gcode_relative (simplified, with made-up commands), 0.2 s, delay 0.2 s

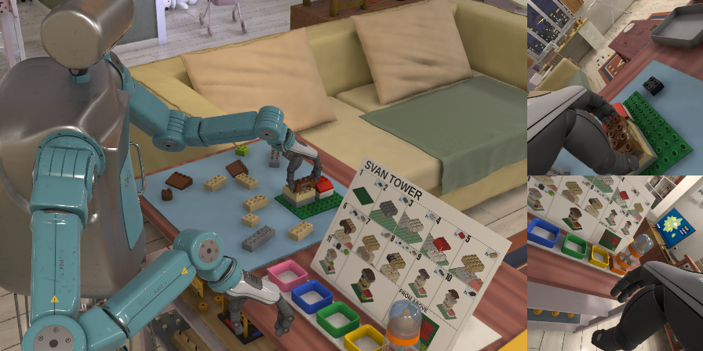R 385 -321 947, 0 0 -100, 100 0 0, 57, tips 15 10 124, 21 83 125, 4 83 125. L 552 313 882, -1 1 -100, -87 -49 0, 58, tips 15 -10 124, 21 -83 126, 4 -83 125. Base. Camera 308 -1316 1852, 7 86 -50, 100 -8 1

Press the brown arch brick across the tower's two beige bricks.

T1 G91 G1 X0.0 Y0.0 Z0.0 A0.0 B0.0 C0.0 S57.4
T2 G91 G1 X0.2 Y0.0 Z-2.0 A0.3 B0.0 C0.0 S42.6
